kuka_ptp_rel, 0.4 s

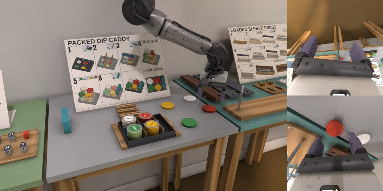R joints -19 10 -72 81 -16 -66 -76, -23 13 857, 0 0 -100, -42 -91 0, 73. L joints 17 22 -36 97 28 -97 36, 440 179 1056, 0 0 -100, 0 -100 0, 94. Torso joints 687. Base. Camera 760 -262 1231, -91 1 -42, 1 100 -1

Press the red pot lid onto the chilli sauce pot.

R: PTP_REL {A1 0.38, A2 -0.55, A3 0.04, A4 -2.17, A5 0.03, A6 1.51, A7 0.33}
